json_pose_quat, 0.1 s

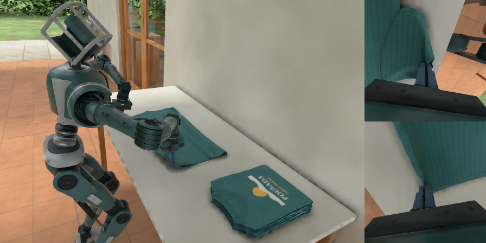R 368 -300 51, 0 -1 -100, 100 0 0, 3. L 249 195 59, -20 0 -98, -98 0 20, 3. Base. Camera -80 -1186 757, 44 78 -45, 89 -46 6
{"right": {"position": [0.368, -0.300, 0.051], "rotation": [0.005, 0.706, 0.708, -0.003], "gripper": 0.003}, "left": {"position": [0.249, 0.195, 0.059], "rotation": [0.070, 0.705, -0.702, -0.071], "gripper": 0.003}, "base": [0.000, 0.000, 0.000]}

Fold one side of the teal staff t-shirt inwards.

{"right": {"position": [0.357, -0.300, 0.052], "rotation": [0.003, 0.706, 0.708, -0.004], "gripper": 0.001}, "left": {"position": [0.239, 0.195, 0.060], "rotation": [0.079, 0.704, -0.701, -0.081], "gripper": 0.000}}
